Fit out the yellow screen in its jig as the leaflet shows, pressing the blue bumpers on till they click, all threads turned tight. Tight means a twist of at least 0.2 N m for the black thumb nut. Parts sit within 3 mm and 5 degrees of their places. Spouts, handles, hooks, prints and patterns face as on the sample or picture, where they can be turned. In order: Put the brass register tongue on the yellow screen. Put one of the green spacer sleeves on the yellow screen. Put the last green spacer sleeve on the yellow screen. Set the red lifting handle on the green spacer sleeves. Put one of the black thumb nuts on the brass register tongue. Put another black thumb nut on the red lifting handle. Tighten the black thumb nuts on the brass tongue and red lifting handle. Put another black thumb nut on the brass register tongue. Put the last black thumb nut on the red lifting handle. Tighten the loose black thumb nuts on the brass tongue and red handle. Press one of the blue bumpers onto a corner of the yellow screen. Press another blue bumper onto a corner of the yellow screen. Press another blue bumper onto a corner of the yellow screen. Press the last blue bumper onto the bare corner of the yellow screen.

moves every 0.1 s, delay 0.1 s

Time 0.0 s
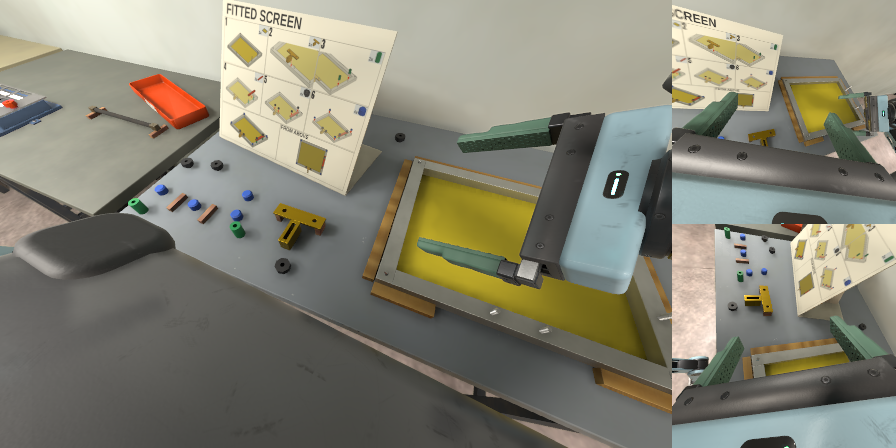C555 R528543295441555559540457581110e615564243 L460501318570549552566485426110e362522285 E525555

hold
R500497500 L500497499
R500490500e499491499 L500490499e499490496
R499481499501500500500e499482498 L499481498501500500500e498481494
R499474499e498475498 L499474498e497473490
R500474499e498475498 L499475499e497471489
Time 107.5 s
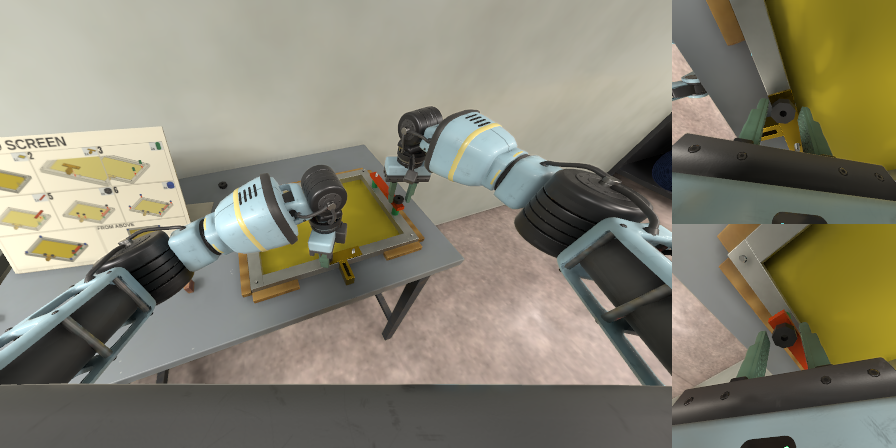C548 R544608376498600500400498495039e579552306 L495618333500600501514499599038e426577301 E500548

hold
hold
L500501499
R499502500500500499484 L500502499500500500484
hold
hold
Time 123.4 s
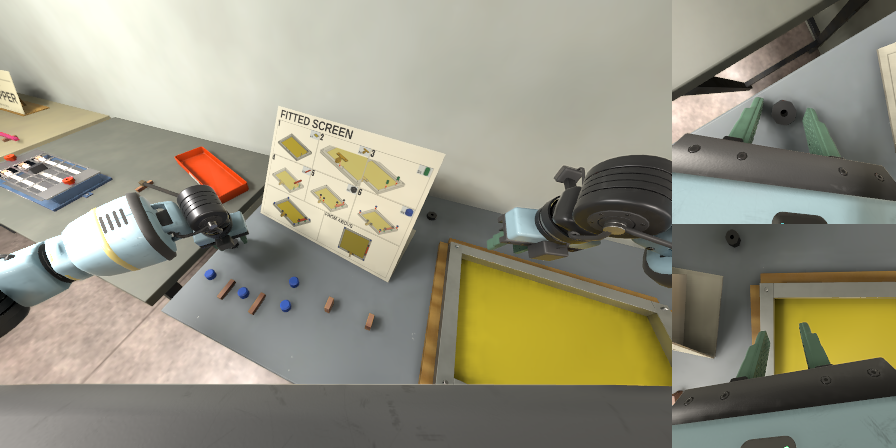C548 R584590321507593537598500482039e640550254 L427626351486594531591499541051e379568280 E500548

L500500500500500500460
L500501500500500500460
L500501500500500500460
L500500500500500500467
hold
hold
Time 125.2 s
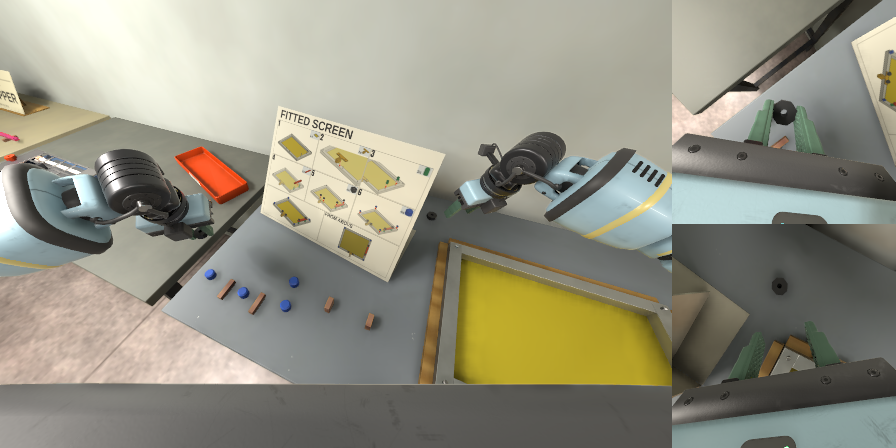C548 R578604363488593534594500533052e624560278 L421596334491593536596499527026e365555268 E500548

R496526528501490501500 L488484467500509501500
R497526518502494500500 L490487474500507501500
R499518509501497500500 L494493485500504500500
L498498495
R500499501501500500500
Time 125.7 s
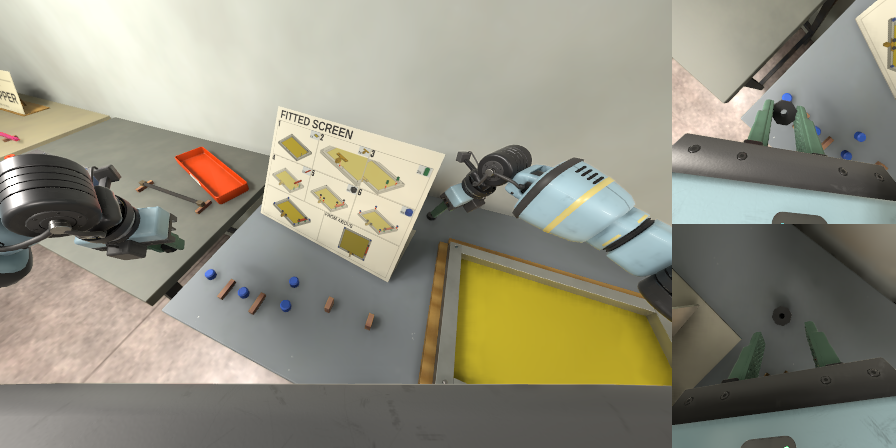C548 R577614372483593533590501543052e618564283 L417590323494593537599500517026e359550256 E500548

hold
R500500501500499500500
R498502504500492500500
R495503508500485500500
R494507511500482500500
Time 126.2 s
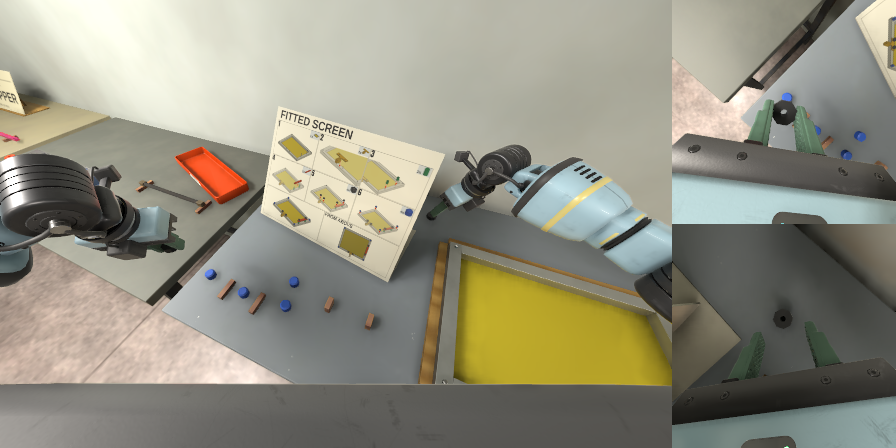C548 R576614374480593532585500553052e617564285 L417591323494593537599500517026e359550256 E500548

R494510510500483500500
R496515506500489500500
R498518503500494500500
R499519501
R500517500
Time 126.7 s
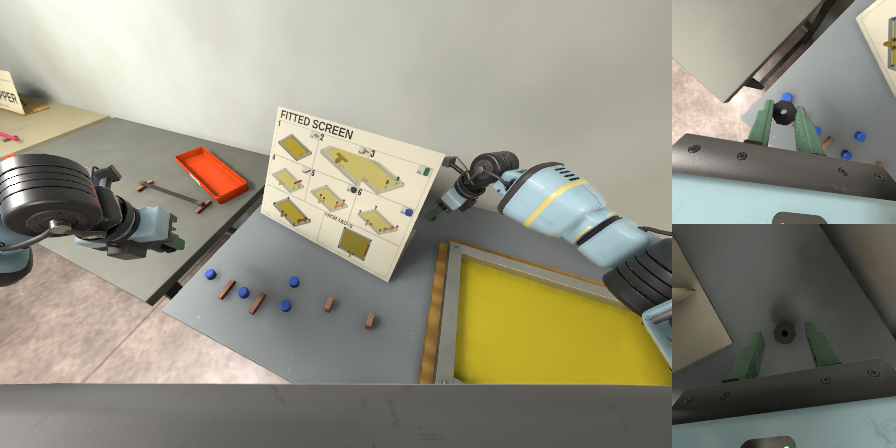C548 R574622377474592528573500568052e611567288 L417591323494593537599500517026e359550256 E500548

R501511500
hold
hold
R500500500500500500460
R500500500500500500460
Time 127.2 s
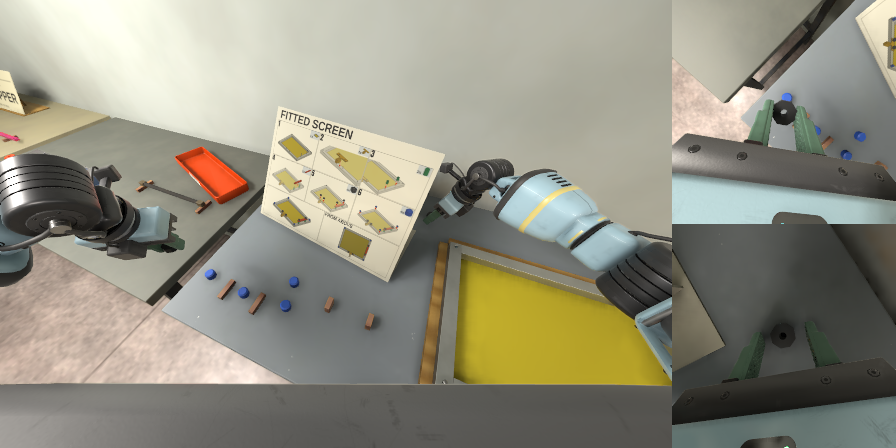C548 R574625377474592528574500568047e611568288 L417591323494593537599500517026e359550256 E500548

R500500500500500500460
R500500500500500500467
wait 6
R500500499
hold
hold
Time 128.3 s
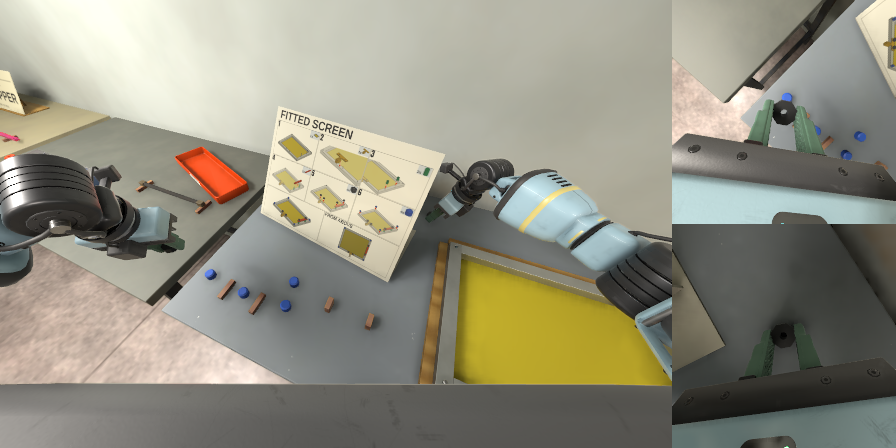C548 R574625377474592528574500568026e611568288 L417591323494593537599500517026e359550256 E500548

hold
R500486500 L515501497499505500500
R500472499 L531501493498511501500e509503520
R501463497500502500500 L544501491497515501500e514505530
R500463491499505500500 L551502489497517500500e520508535
